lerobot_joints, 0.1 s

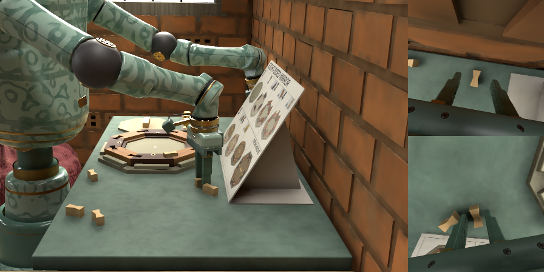R joints 72 29 -92 80 97 -87 52, 500 -160 843, 0 0 -100, -47 88 0, 31. L joints 60 16 -40 47 58 -86 45, 664 266 878, 32 4 -95, 7 -100 -2, 54. Torso joints 376. Base. Camera 611 -1245 1284, -10 95 -29, 99 11 2
{"right_j1.pos": 72.0, "right_j2.pos": 28.7, "right_j3.pos": -92.3, "right_j4.pos": 79.8, "right_j5.pos": 97.1, "right_j6.pos": -87.3, "right_j7.pos": 51.8, "right_grip.pos": 28, "left_j1.pos": 59.8, "left_j2.pos": 16.4, "left_j3.pos": -39.6, "left_j4.pos": 46.7, "left_j5.pos": 58.2, "left_j6.pos": -86.2, "left_j7.pos": 44.6, "left_grip.pos": 49, "t1.pos": 376.4, "forward.pos": 0.0, "left.pos": 0.0, "turn_left.pos": 0.0}

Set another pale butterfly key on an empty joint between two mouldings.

{"right_j1.pos": 72.1, "right_j2.pos": 28.8, "right_j3.pos": -92.3, "right_j4.pos": 80.0, "right_j5.pos": 97.2, "right_j6.pos": -87.4, "right_j7.pos": 51.9, "right_grip.pos": 0, "left_j1.pos": 59.8, "left_j2.pos": 16.4, "left_j3.pos": -39.6, "left_j4.pos": 46.7, "left_j5.pos": 58.2, "left_j6.pos": -86.2, "left_j7.pos": 44.6, "left_grip.pos": 49, "t1.pos": 376.4, "forward.pos": 0.1, "left.pos": 0.0, "turn_left.pos": 0.0}
